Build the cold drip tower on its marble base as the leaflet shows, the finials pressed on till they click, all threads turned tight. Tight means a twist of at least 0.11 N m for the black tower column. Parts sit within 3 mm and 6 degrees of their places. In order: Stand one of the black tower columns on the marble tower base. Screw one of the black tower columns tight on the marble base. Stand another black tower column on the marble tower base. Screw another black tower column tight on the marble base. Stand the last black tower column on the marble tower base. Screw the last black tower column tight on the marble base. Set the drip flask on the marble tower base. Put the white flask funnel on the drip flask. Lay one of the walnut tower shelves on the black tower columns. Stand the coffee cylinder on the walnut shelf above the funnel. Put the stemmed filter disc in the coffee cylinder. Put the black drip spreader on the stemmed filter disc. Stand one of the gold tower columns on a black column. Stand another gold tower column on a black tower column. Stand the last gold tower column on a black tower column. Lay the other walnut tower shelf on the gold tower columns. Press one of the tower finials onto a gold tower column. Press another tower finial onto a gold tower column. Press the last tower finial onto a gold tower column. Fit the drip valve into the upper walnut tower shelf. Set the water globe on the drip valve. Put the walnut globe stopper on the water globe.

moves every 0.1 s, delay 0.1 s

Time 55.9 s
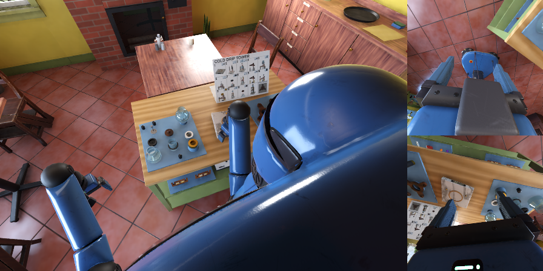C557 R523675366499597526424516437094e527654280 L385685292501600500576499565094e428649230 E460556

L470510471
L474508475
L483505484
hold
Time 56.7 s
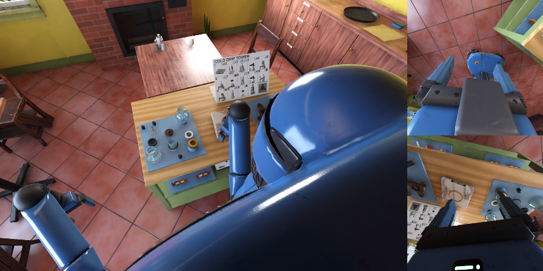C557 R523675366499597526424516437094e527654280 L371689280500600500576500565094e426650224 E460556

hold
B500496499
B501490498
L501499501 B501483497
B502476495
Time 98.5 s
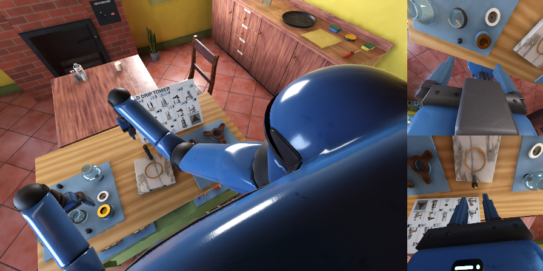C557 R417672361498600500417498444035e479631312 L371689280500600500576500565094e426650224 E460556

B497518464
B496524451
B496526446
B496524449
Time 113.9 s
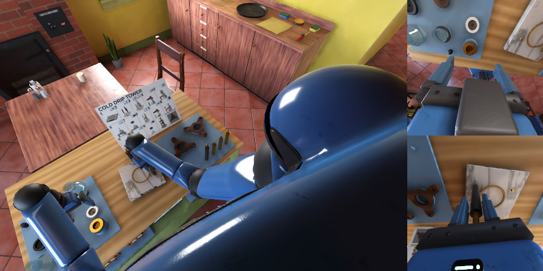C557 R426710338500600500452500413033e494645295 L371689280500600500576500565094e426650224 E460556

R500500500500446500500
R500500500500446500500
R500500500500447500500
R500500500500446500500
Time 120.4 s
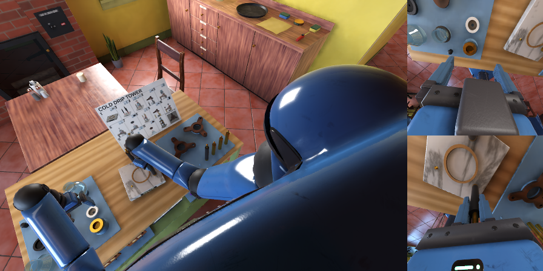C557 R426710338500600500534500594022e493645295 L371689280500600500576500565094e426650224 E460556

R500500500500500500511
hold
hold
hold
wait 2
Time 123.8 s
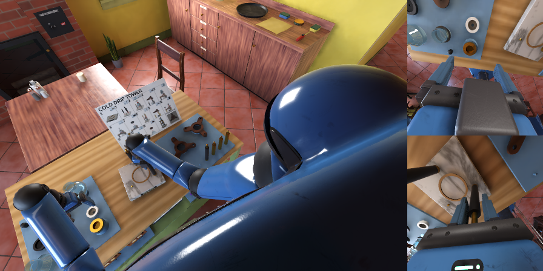C557 R426710338500600500597500524033e494645295 L371689280500600500576500565094e426650224 E460556

R500499500500453500500
R500499500500474501500
hold
hold
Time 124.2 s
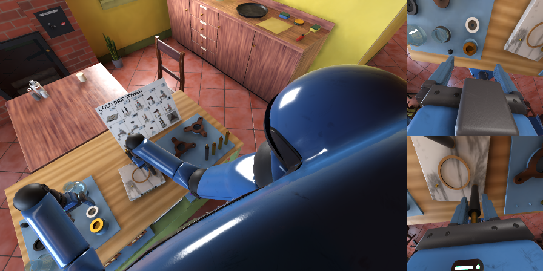C557 R426710338500600500570500571033e494645295 L371689280500600500576500565094e426650224 E460556

R500500500500500500468
hold
hold
hold
hold
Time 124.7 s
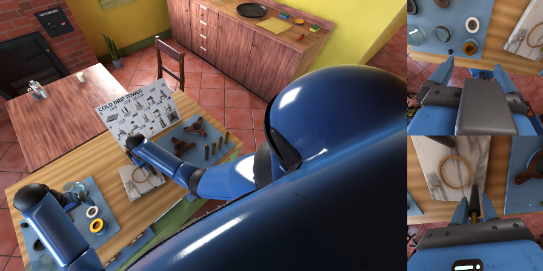C557 R426710338500600500570500571030e494645295 L371689280500600500576500565094e426650224 E460556

hold
R501500500500501500500
R501500500500517500500
R501500500500539500500
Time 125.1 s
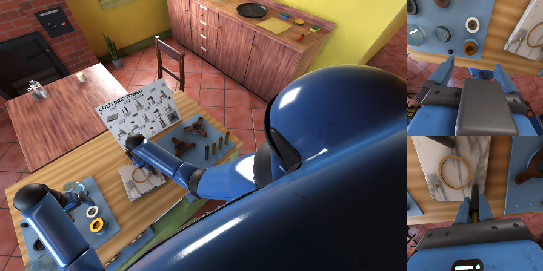C557 R426710338500600500578500563021e494645295 L371689280500600500576500565094e426650224 E460556

R501500500500551499500
R501500500500553499500
R501500500500554499500
R501499500499554499500
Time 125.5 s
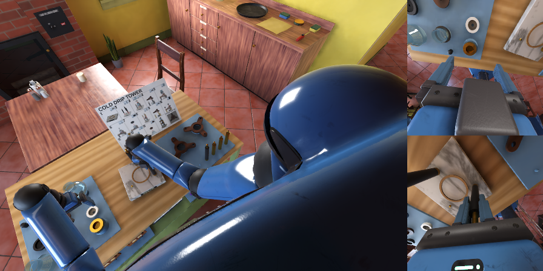C557 R426710338500600500599500488021e494645295 L371689280500600500576500565094e426650224 E460556

R501499500499554499500
R501499500499554499500
R500499500499554500500
R500499500499554500500
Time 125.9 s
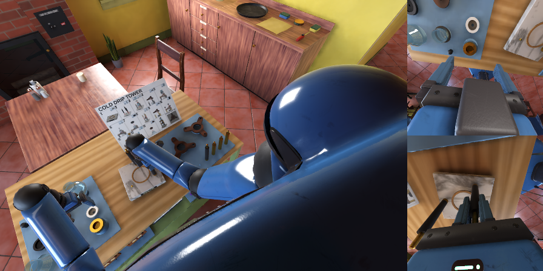C557 R426710338500600500566500425021e494645295 L371689280500600500576500565094e426650224 E460556

R500499500499554500500
R500499500499554500500
R500499500499554500500
R500499500499554500500
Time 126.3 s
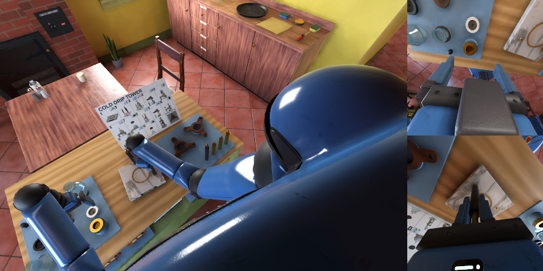C557 R426710338500600500488500401021e494645295 L371689280500600500576500565094e426650224 E460556

R500499501499554500500
R500499501499554500500
R500499501499554501500
R500499501499554501500
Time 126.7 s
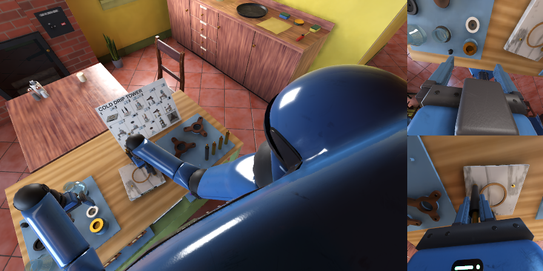C557 R426710338500600500413500451021e494645295 L371689280500600500576500565094e426650224 E460556

R500499501499554501500
R500499501499554501500
R500499501499554501500
R500499502499554501500
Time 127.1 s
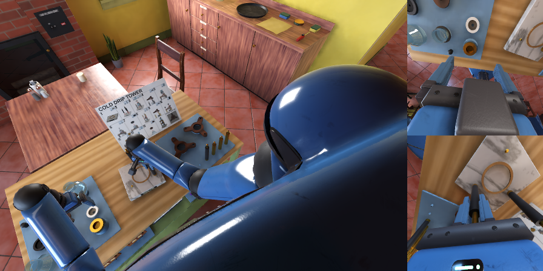C557 R426710337500600500402500522021e494645295 L371689280500600500576500565094e426650224 E460556

R501499502500553501500
R501499502500554500500
R501499501500554500500
R501499501500554500500
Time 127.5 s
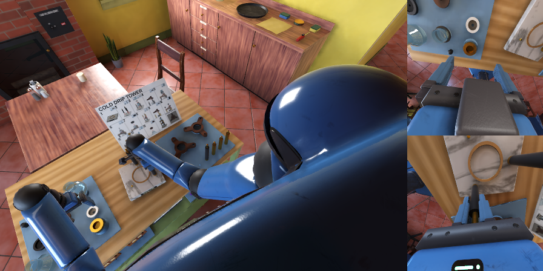C557 R426710338500600500450500587021e494645295 L371689280500600500576500565094e426650224 E460556

R501499501500554500500
R501499501500553500500
R501499501500537500500
R501499501500515500500
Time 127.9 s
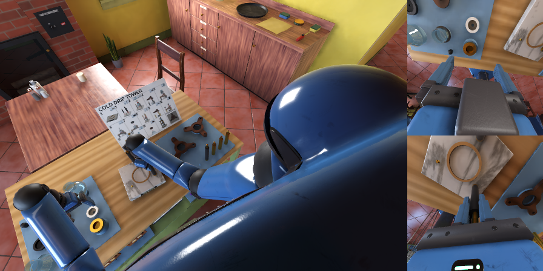C557 R426710338500600500527500596021e494645295 L371689280500600500576500565094e426650224 E460556

hold
hold
R501499501500500500511
hold
hold
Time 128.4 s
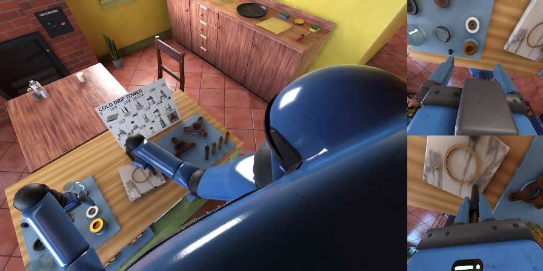C557 R426710338500600500534500594022e494645295 L371689280500600500576500565094e426650224 E460556

R501499500
R501499499500493500500
R500500499500472500500
R500500500500453500500
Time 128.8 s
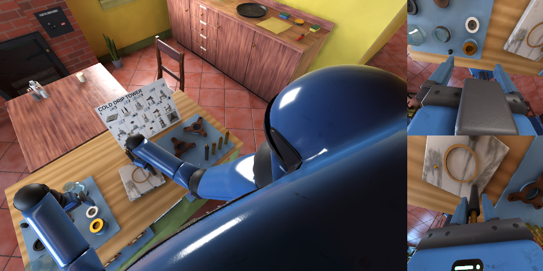C557 R426710338500600500524500597032e494645295 L371689280500600500576500565094e426650224 E460556

R500500500500447500500
R500500500500447500500
R500499500500446500500
R500499500501446500500
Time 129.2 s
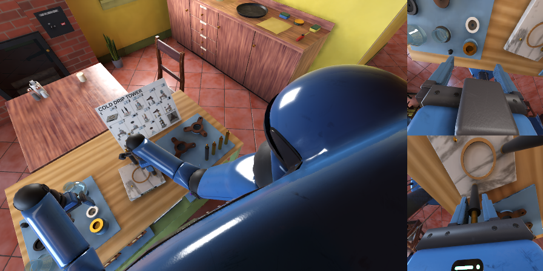C557 R426710338500600500455500589032e494645295 L371689280500600500576500565094e426650224 E460556

R500500500501446500500
R501500499500446500500
R500500499500446500500
R500500500500446500500
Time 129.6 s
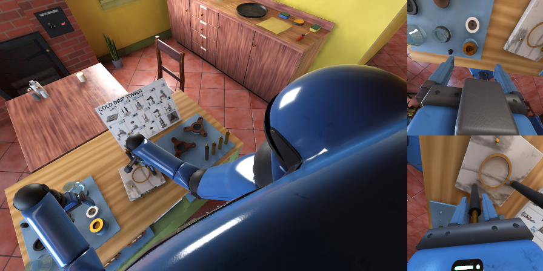C557 R426710338499600500401499516032e494645295 L371689280500600500576500565094e426650224 E460556

R500500500500446499500
R500499500500447499500
R500499500500446500500
R500499500500446500500
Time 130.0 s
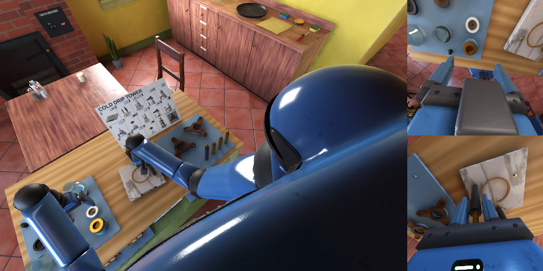C557 R426710338500600500422500438032e494645295 L371689280500600500576500565094e426650224 E460556

R501500500501446500500
R500500500501446500500
R500500500500447500500
R500500500500447500500
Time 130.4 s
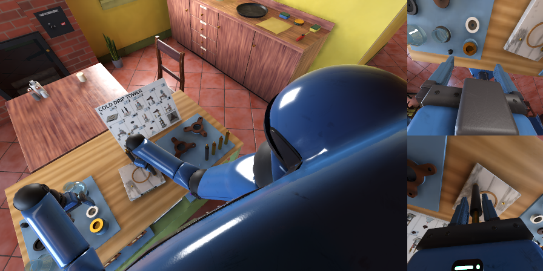C557 R426710338500600501483500401032e494645295 L371689280500600500576500565094e426650224 E460556

R500500500500446500500
R500499500500446500500
R501499500500446500500
R501500500501446500500
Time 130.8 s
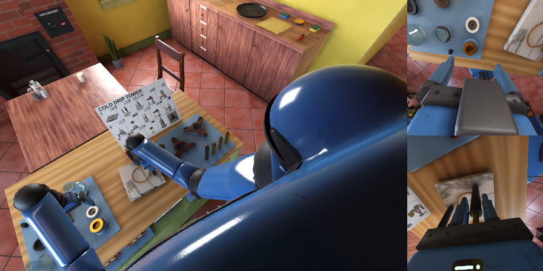C557 R426710338500600500562500421032e494645295 L371689280500600500576500565094e426650224 E460556

R500500499501446500500
R500499499500446500500
R500499500500446500500
R500500500500447500500
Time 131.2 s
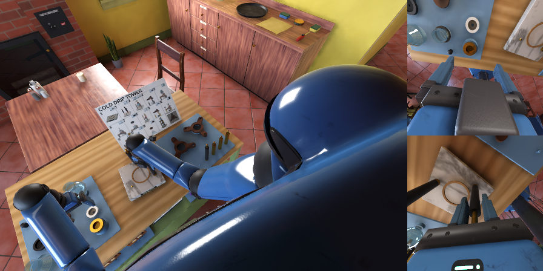C557 R426710338500600500600500503032e494645295 L371689280500600500576500565094e426650224 E460556

R500500500501447500500
R500500500501453500500
R500500500500474500500
R500500500500492500500
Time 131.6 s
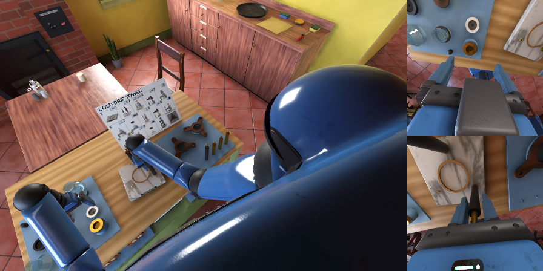C557 R426710338500600500573500569032e494645295 L371689280500600500576500565094e426650224 E460556

hold
hold
R500499500500500500468
hold
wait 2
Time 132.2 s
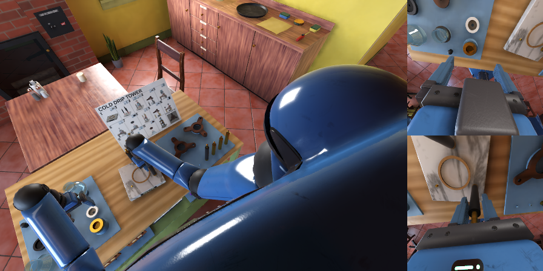C557 R426710338500600500570500571032e494645295 L371689280500600500576500565094e426650224 E460556

hold
R501500500
R501500500500507500500
R501500500500528500500
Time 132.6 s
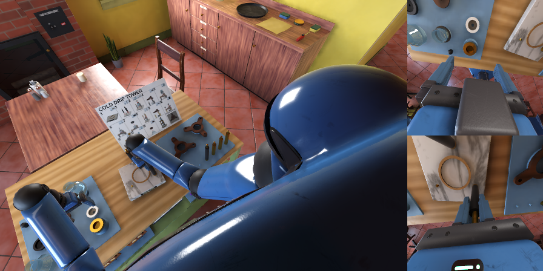C557 R426710338499600500570500571021e494645295 L371689280500600500576500565094e426650224 E460556

R501500500500546500500
R501500500499552500500
R501500500499552500500
R501500500499553501500
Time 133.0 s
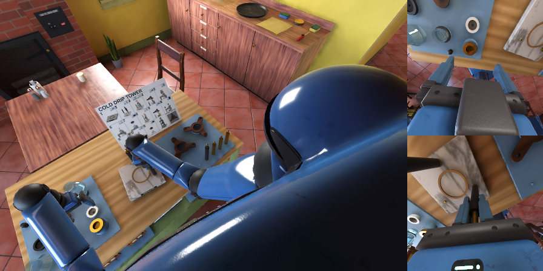C557 R426710338500600500598500519021e494645295 L371689280500600500576500565094e426650224 E460556

R500500500499553501500
R500500500499553501500
R500500500500553501500
R500500500500553501500
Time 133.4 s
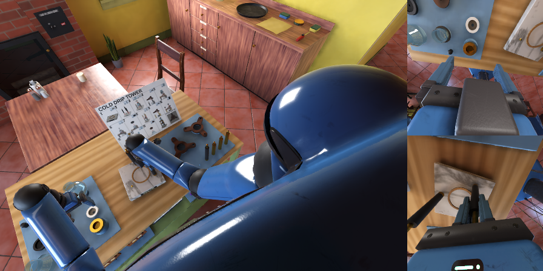C557 R426710338500600500575500433021e494645295 L371689280500600500576500565094e426650224 E460556

R500500500500553501500
R500500501500553501500
R500500501500550501500
R500500501500541501500
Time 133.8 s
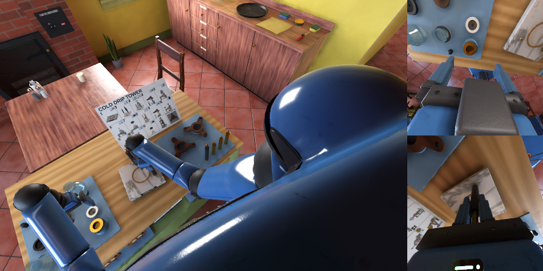C557 R426710338500600500503500400021e494645295 L371689280500600500576500565094e426650224 E460556

R500499501500533501500
R500499501500530501500
R500499501501527501500
R500499501501520501500
